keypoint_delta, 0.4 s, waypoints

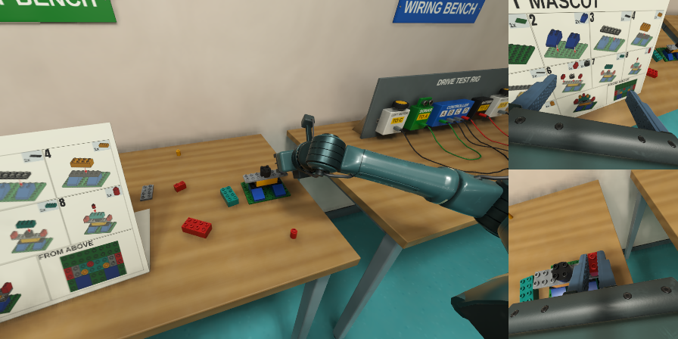R 87 324 506, -23 59 78, 96 0 28, 14. L -442 206 132, 10 57 81, 99 1 -13, 110. Base. Camera 415, 0 57 82, 100 0 0

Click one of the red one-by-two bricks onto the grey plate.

R500505500513499505487499497 L500500500 B500500500
